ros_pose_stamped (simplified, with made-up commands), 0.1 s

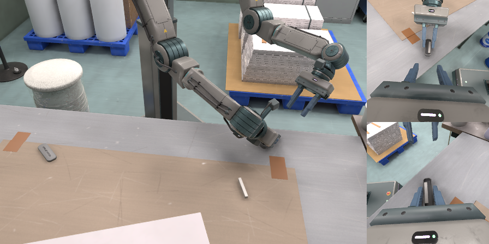R 700 -122 23, 0 71 -70, 100 0 0, 26. L 699 0 82, 0 -71 -71, -100 0 0, 47. Camera 1121 -833 754, -59 48 -65, 63 78 1
right_pose: {position: {x: 0.7005, y: -0.1221, z: 0.0229}, orientation: {x: -0.653, y: -0.652, z: -0.271, w: 0.273}}
right_gripper: {position: 0.0260}
left_pose: {position: {x: 0.6989, y: -0.0001, z: 0.0824}, orientation: {x: 0.654, y: -0.654, z: 0.270, w: 0.269}}
left_gripper: {position: 0.0474}

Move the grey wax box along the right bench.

right_pose: {position: {x: 0.7003, y: -0.1227, z: 0.0223}, orientation: {x: -0.653, y: -0.652, z: -0.271, w: 0.273}}
right_gripper: {position: 0.0360}
left_pose: {position: {x: 0.6990, y: -0.0002, z: 0.0824}, orientation: {x: 0.654, y: -0.654, z: 0.270, w: 0.269}}
